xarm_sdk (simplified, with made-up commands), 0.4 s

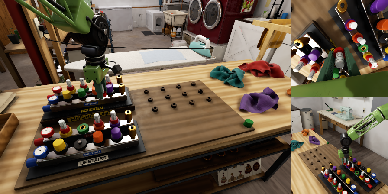R 809 133 1016, 0 1 -100, -92 -39 0, 29. Base. Camera 459 -259 1367, 71 40 -59, 49 -87 0
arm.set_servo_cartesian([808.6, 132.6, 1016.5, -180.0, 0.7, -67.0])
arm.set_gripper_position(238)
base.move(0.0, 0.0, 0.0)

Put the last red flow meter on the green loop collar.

arm.set_servo_cartesian([713.2, 145.0, 994.1, -180.1, 1.1, -37.7])
arm.set_gripper_position(158)
base.move(-0.1, 0.1, 0.0)
